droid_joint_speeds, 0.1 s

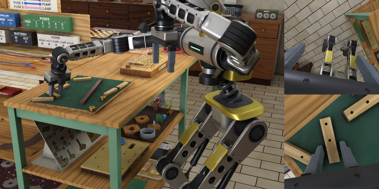R joints 81 29 -82 41 -118 83 81, 630 -377 789, 13 -32 -94, -93 -38 0, 35. L joints 125 45 -89 113 124 -103 72, 333 161 1040, 0 0 -100, 0 -100 0, 110. Torso joints 290. Base. Camera 845 1227 1371, -35 -87 -35, -93 38 1

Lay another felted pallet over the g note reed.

[0.00, 0.00, 0.00, 0.00, 0.00, 0.00, 0.00, 1.00, 0.00, 0.00, 0.00, 0.00, 0.00, 0.00, 0.00, 0.00, 0.000, 0.000, 0.000, 0.00]
